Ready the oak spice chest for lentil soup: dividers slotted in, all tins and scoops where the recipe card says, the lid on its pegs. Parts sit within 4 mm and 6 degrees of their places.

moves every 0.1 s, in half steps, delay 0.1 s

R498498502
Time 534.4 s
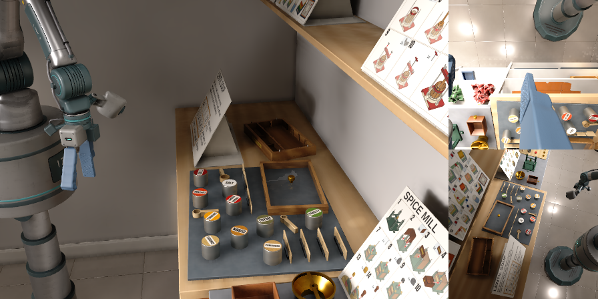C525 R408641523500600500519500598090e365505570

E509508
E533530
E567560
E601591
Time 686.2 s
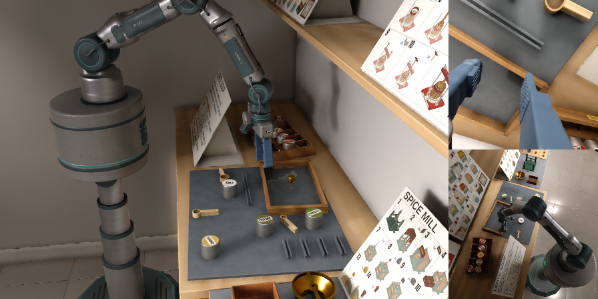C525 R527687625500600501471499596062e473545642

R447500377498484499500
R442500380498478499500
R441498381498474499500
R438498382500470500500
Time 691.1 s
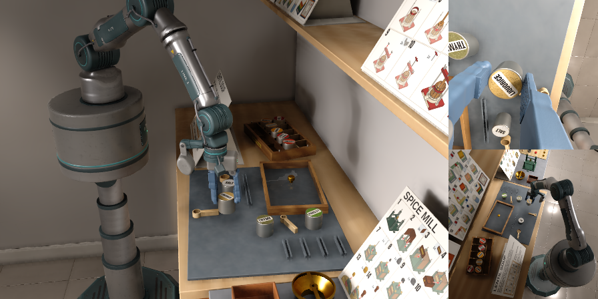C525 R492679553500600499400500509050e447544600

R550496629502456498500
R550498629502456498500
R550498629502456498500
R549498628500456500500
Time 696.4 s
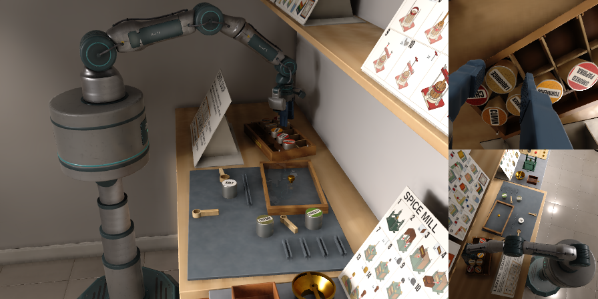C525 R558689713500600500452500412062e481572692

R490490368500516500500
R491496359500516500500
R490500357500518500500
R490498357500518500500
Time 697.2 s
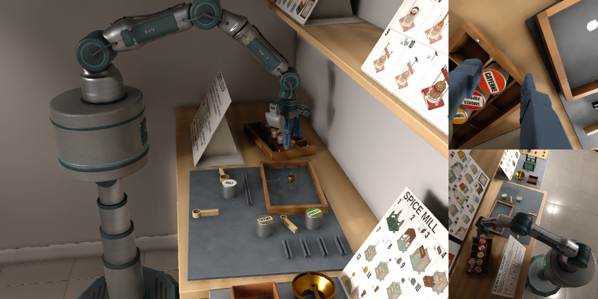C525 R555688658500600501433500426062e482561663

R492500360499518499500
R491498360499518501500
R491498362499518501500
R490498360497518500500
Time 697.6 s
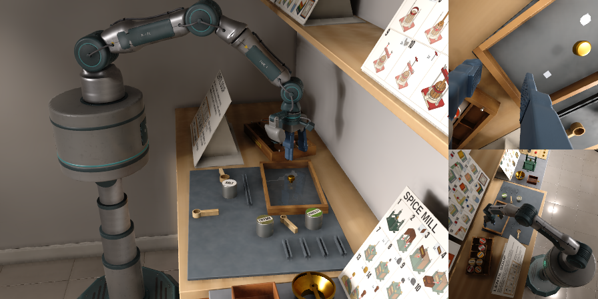C525 R554688629500600501424500435062e481563646

R491498365498516499500
R491500371498516499500
R493498398498514499500
R493498429498510499500
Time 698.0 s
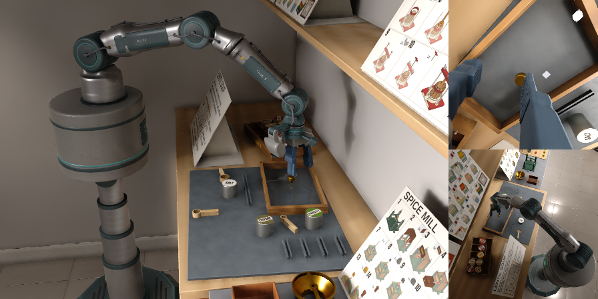C525 R553689601500600501417500444062e479570631

R496496466
hold
hold
hold
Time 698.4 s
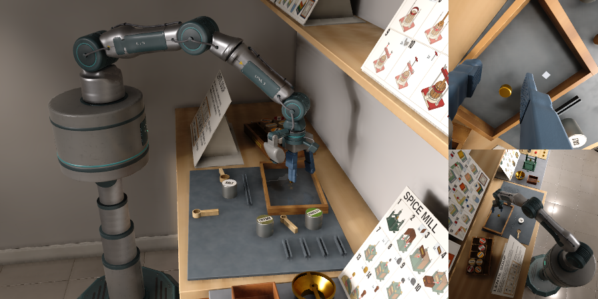C525 R553689594500600501415501447062e477573626

hold
hold
R497496505
R498496506
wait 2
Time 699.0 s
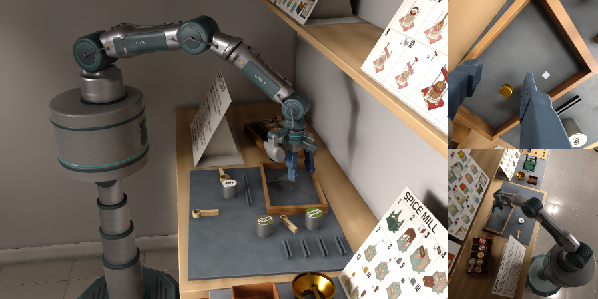C525 R553689595500600500415500447062e478573626

hold
B500498500
B500490500
B500476500
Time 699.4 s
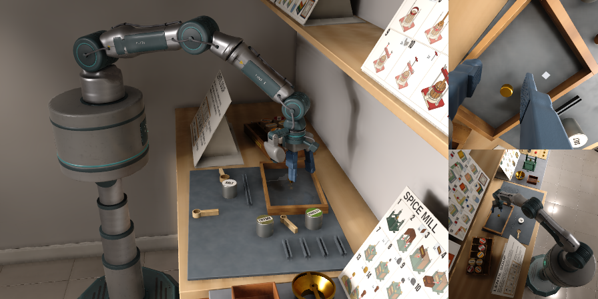C525 R553689595500600500415500447062e478573626

B499461500
B499449499
B499442499
B499438499
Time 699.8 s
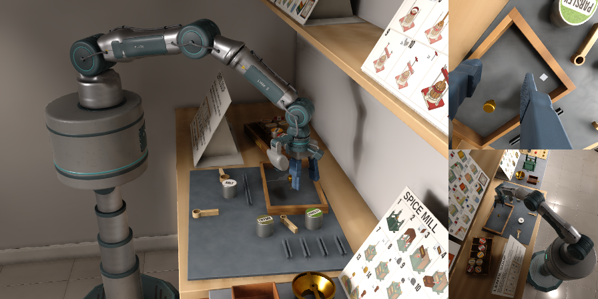C525 R554689578500600500415500447062e479573612

B499437499
B499441499
B499449499
B499461499
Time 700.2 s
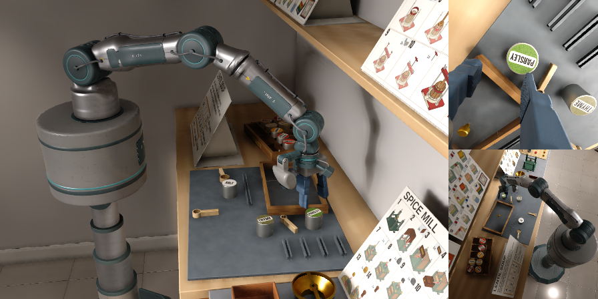C525 R556689552500600500415501447062e481573587

B500475499
B500489500
hold
hold
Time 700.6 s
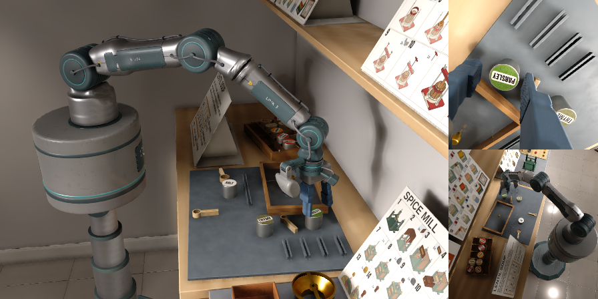C525 R557689544500600500415501447062e482572575

hold
hold
hold
hold
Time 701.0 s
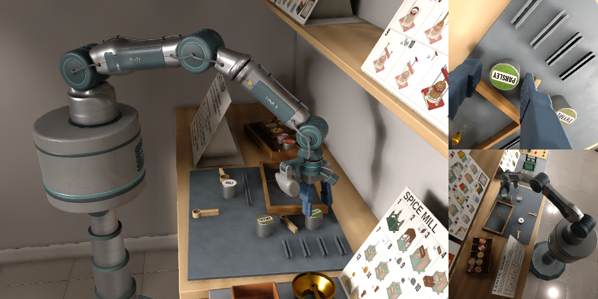C525 R557689544500600500415500447062e482573575

hold
R496500507
R496504510
R497506508
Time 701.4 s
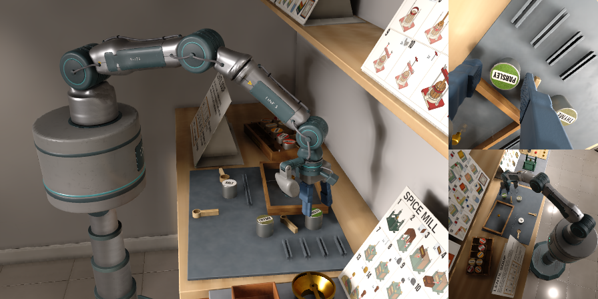C525 R556689544500600500415500447062e482573575

R498506503
R498514503
R498522503
R500524504
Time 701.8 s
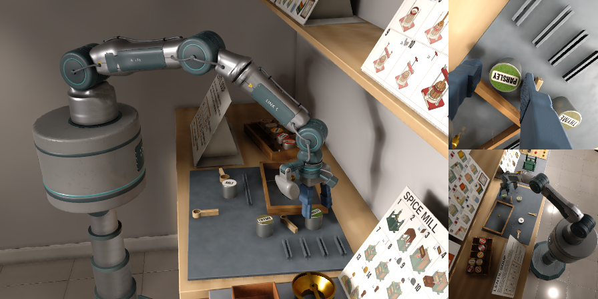C525 R557692545500600500415500447062e482574576

R501518503500500500460
R501508503500500500460
R498502503500500500460
hold
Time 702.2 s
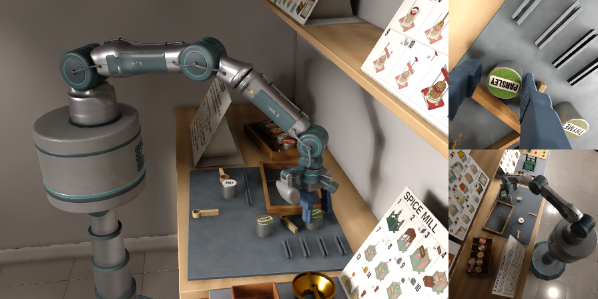C525 R557696545500600500415500447057e483579576

R496496502498500499460
R497496501498500499490
R498496503500500500490
R498496503500500500490
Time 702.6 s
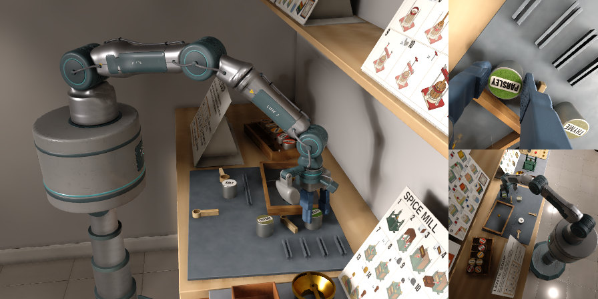C525 R557696545500600500415500447050e483578576

hold
R497496501
hold
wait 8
R495470504
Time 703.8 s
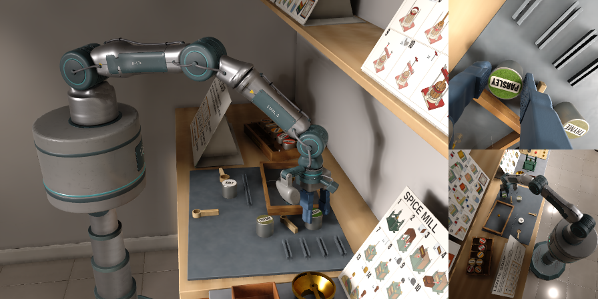C525 R557696545500600500415500447050e483579576

R497444512500498500500
R500420538500494500500
R502420572500490500500
R507442603500486500500
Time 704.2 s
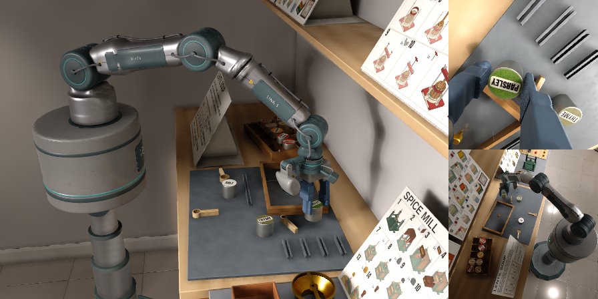C525 R557687548500600500416500445050e482570578

R507472621501484503500
R507494631500482503500
R509498630500482500500
R507498630501482498500
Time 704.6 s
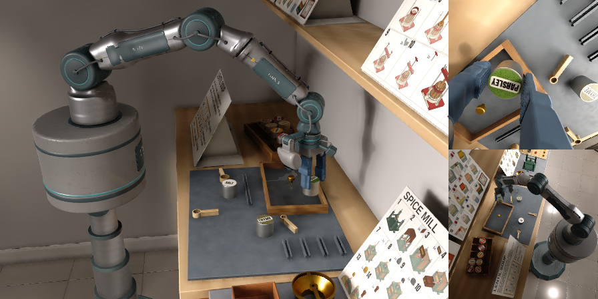C525 R559680571500600499423499437050e483560591

R506498630503482500500
R508498630503482500500
R509498630500482500500
R509498632500482500500
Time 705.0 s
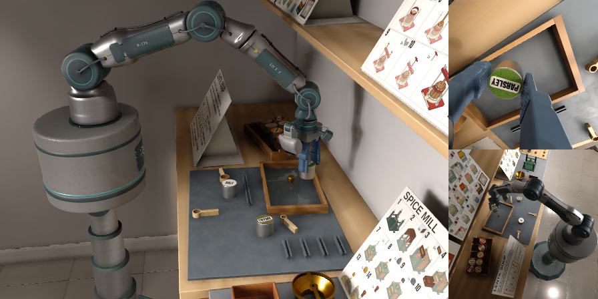C525 R561680597500600500431500427050e485558605

R509498631501482499500
R509498630502482499500
R508500628502482499500
R507500626500482500500
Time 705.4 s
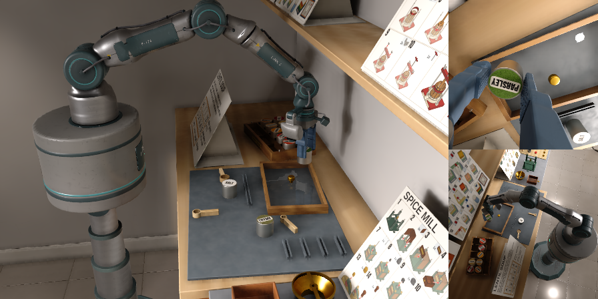C525 R564681624500600499441500419050e486560620

R507498616500484500500
R504498592502486499500
R502498562502490499500
R500498528
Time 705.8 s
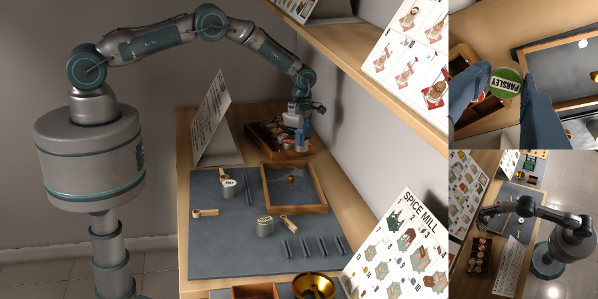C525 R566681647500600499451499413050e486565633

R499496507
hold
hold
hold
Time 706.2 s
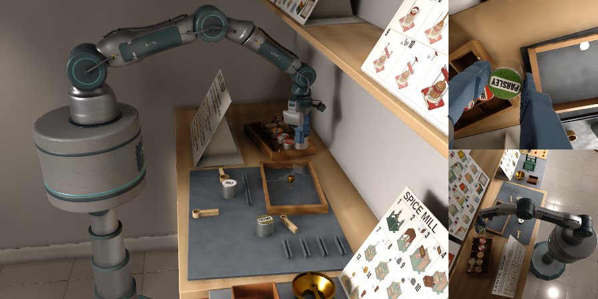C525 R566681651500600499453500412050e486566635

hold
R498498496
R497498495
hold
hold
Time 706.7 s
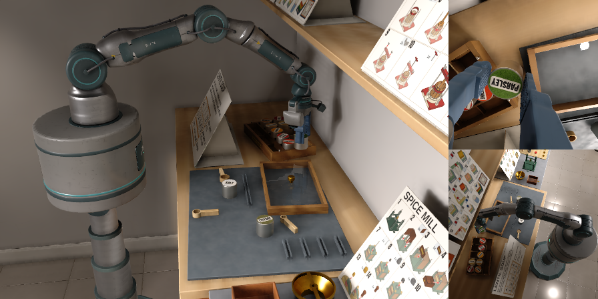C525 R566681651500600499453500412050e486566635

hold
B500503500
B500513500
B501528500
B502542500
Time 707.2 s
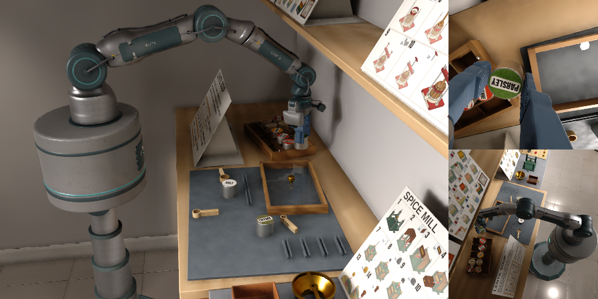C525 R566681652500600500453500412050e486566636

B502553501
B502560501
B502564501
B502563500
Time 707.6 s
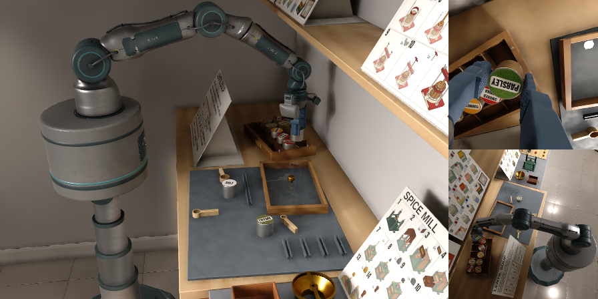C525 R565681673500600499453500412050e485566657

B501558500
B501549501
B501538501
B501523501
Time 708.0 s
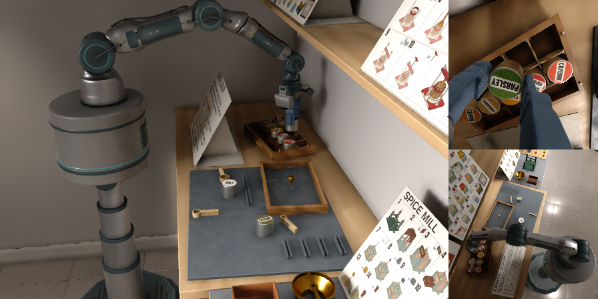C525 R563681697500600499453499412050e483566680

hold
hold
hold
R496496502502500499500
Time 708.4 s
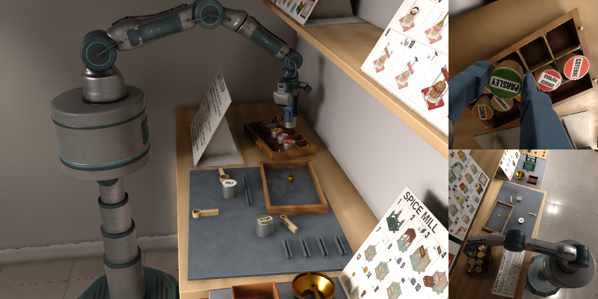C525 R562681702500600499453500412050e482566686

hold
hold
hold
R500510500
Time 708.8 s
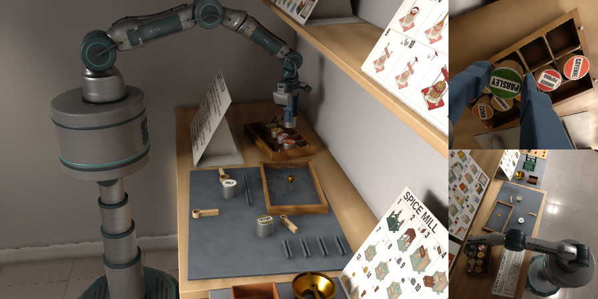C525 R562681703501600500453500412050e482566686

R501522502
R498530501
R498526501
R497526499
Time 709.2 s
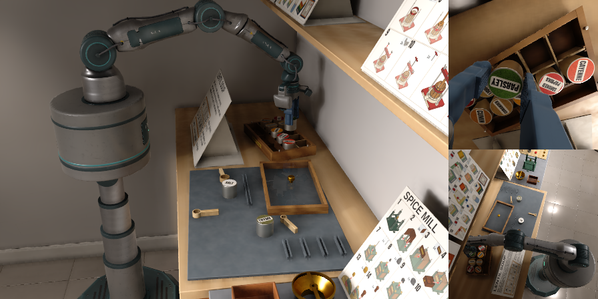C525 R563685703500600500453500412050e483569686

R497528499
R496530497
R497528499
R497520499
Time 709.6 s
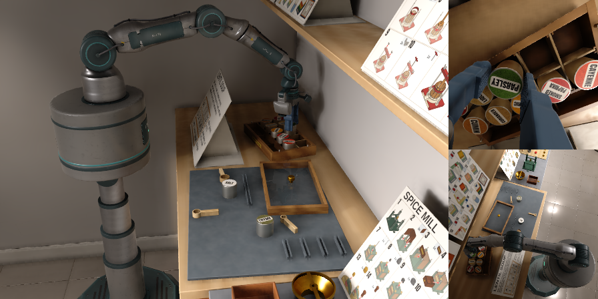C525 R563692703500600500453500412050e484574686

R497514499
R497504499
hold
R496498497
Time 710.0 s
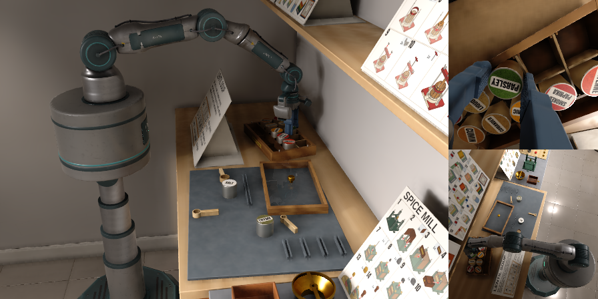C525 R563695703500600500453500412050e485577686

hold
R497498499500500500510
R497496499500500500507
R496496497
hold
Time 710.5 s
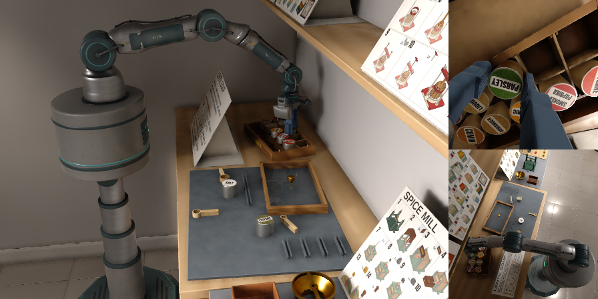C525 R563696703500600500453500412052e485577686

hold
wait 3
R496498502
hold
hold
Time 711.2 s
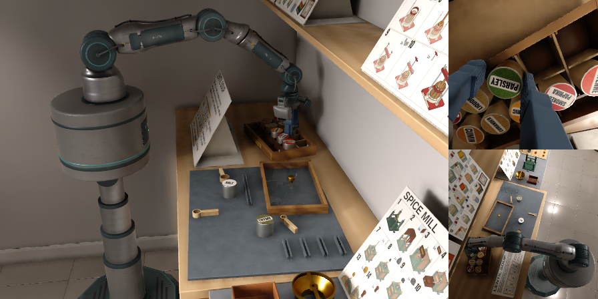C525 R563696703500600500453500412057e485577686

hold
R493472490
R483448477500502500505
R467444447500506500500
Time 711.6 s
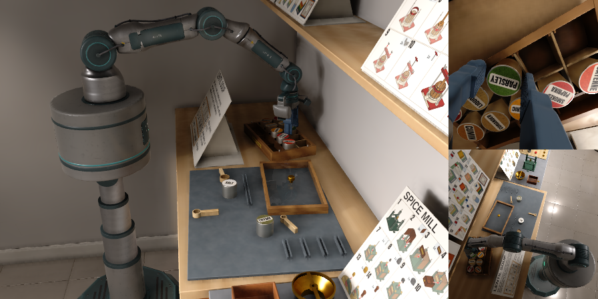C525 R562693702500600500453500412057e484576686

R447466417501512502500
R433484395501514502500
R429492386500516500500
R425498384498516501500
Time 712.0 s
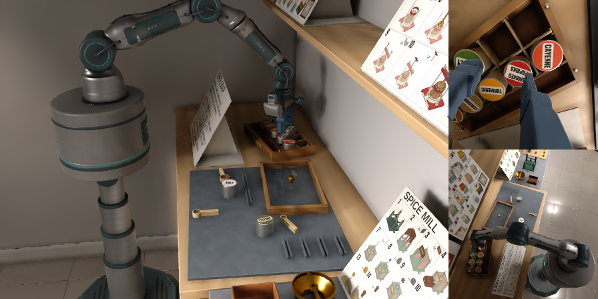C525 R551687685500600501446501416062e482559678

R425498384498516501500
R425500384498514501500
R427500385498514501500
R425500386498516501500
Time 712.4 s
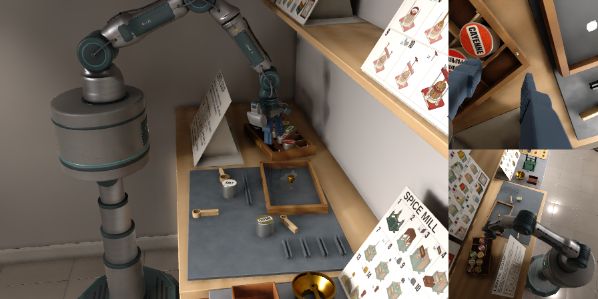C525 R537687661501600500437501422062e478548665

R426500385498516501500
R427500386498516501500
R427500387499516501500
R427500386499516501500
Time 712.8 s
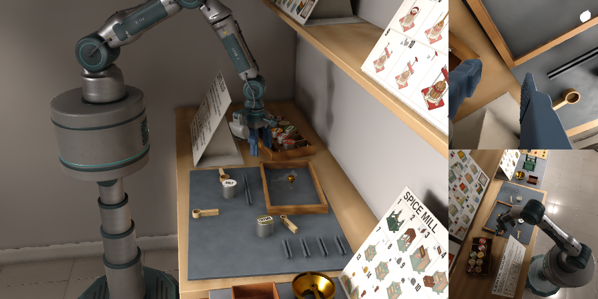C525 R522688638501600500429501430062e473542649

R427500386499516501500
R428500386499516501500
R427498388499516502500
R427500390499514502500
